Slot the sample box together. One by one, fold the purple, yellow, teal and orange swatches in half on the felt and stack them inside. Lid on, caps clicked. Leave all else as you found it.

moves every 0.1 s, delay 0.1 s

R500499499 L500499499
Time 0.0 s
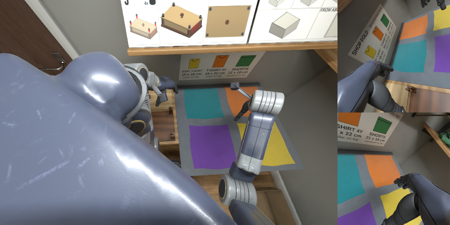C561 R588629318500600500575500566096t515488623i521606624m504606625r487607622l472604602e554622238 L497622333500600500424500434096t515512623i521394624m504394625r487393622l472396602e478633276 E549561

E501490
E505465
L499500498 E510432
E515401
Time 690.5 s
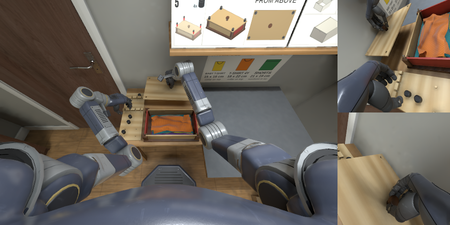C560 R502646379500600500461500592019t515530624i521563625m503566626r487558622l472559609e543618288 L437652338500600500428500430040t515480625i521426625m504426625r487425622l472423609e459629267 E500560

R501499488501499500500
R501499486
R501499484501499500500
R500498484501499500500
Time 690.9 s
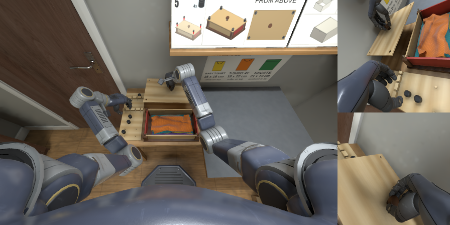C560 R502646374500600501460499592019t515530624i521563625m503566626r487558622l472559609e544621284 L437652338500600500428500430040t515480625i521426625m504426625r487425622l472423609e459629267 E500560

R501498484501499500500
R501499484501499500500
R501499484501499500500
R501499484501499500500
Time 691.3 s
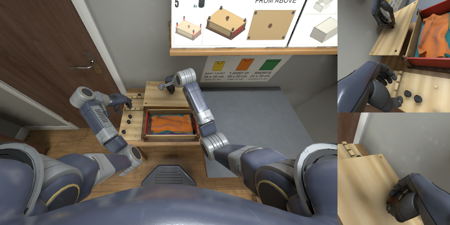C560 R502646368500600503458497591019t515530624i521563625m503566626r487558622l472559609e545624279 L437652338500600500428500430040t515480625i521426625m504426625r487425622l472423609e459629267 E500560

R501499484501499500500
R500499484501499500500t502532486m502484493
R500498484501499500500
R500499484
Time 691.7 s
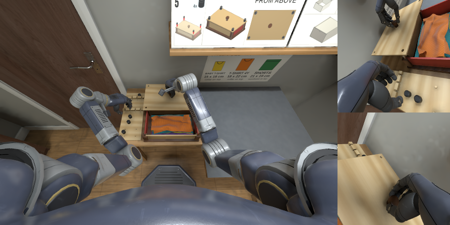C560 R502646361500600505457496590019t515530624i521562625m504566626r487558622l472559609e546627273 L437652338500600500428500430040t515480625i521426625m504426625r487425622l472423609e459629267 E500560

R501499484501499500500
R501499484
R501499484i499481493m500484493
R500499484
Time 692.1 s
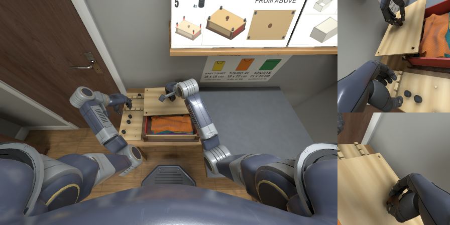C560 R502646355500600506456495590019t514530624i521562625m504566626r487558622l472559609e547630268 L437652338500600500428500430040t515480625i521426625m504426625r487425622l472423609e459629267 E500560

R500499484
R500499484
R500499485
R501499485
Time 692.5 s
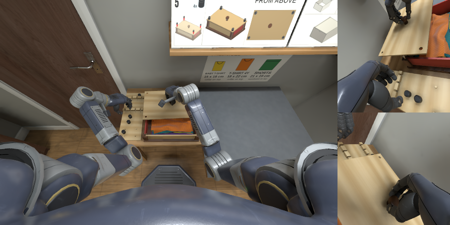C560 R502646348500600506456495590019t514530624i521562625m503566626r487558622l472559609e548631263 L437652338500600500428500430040t515480625i521426625m504426625r487425622l472423609e459629267 E500560

R501499484
R500499484
R499500484
R500499484
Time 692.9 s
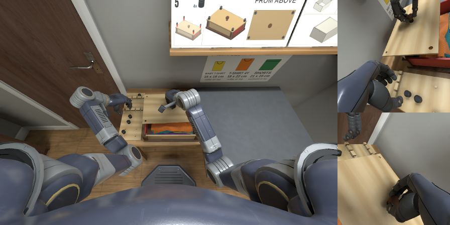C560 R502647342500600506456495590019t514530624i521562625m503566626r487558622l472559609e549632257 L437652338500600500428500430040t515480625i521426625m504426625r487425622l472423609e459629267 E500560

R500499484
R500499484
R500500484t504532486m502483492
R501500485
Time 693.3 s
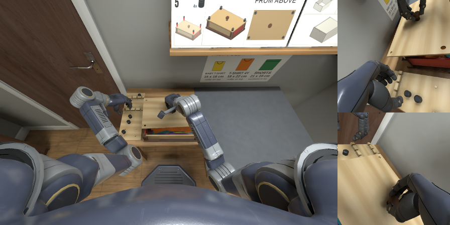C560 R502647335500600506456495590019t514530624i521562625m503566626r487558622l472559609e551633252 L437652338500600500428500430040t515480625i521426625m504426625r487425622l472423609e459629267 E500560

R500500485
R500501485
R500502485
R500504486
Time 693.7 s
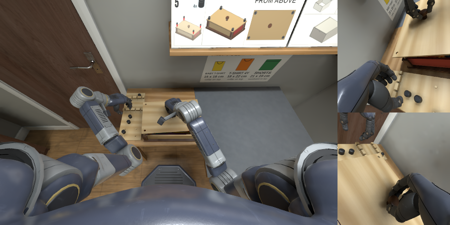C560 R502648329500600506456495590019t514530624i521562625m505566626r487558622l472559609e552634247 L437652338500600500428500430040t515480625i521426625m504426625r487425622l472423609e459629267 E500560

R500504488
R500503491
hold
Rt505532486m500483492
